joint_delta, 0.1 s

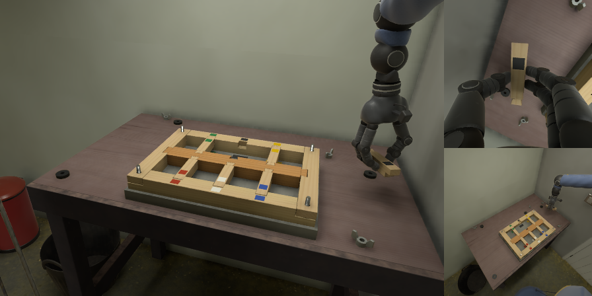R joints 93 73 -118 83 -67 -6 -8, 652 -791 122, -2 -17 -99, -33 93 -15, 21, tips 0 -22 175, 15 22 178, -15 22 177. Torso joints 906. Base. Camera -142 -558 499, 87 22 -45, 26 -97 3

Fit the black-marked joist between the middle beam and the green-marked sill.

R511498499518490511421485t500524489i500477491m500478491 B500500500
